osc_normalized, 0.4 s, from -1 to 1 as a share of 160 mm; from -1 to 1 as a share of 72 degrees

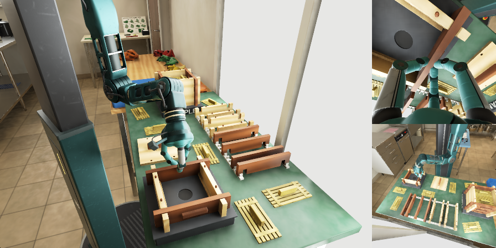R 90 -337 89, -1 1 -100, 45 89 0, 8, tips 0 -20 152, 7 4 149, -7 4 148. Base. Camera -263 -769 562, 58 64 -50, 73 -68 -2

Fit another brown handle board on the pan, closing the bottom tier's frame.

[0.000, 0.000, 0.000, 0.000, 0.000, 0.000, 0.66, 0.000, -0.257, 0.098, 0.135, 0.080, 0.060, -0.135, 0.074, 0.059, 0.000, 0.000, 0.000]
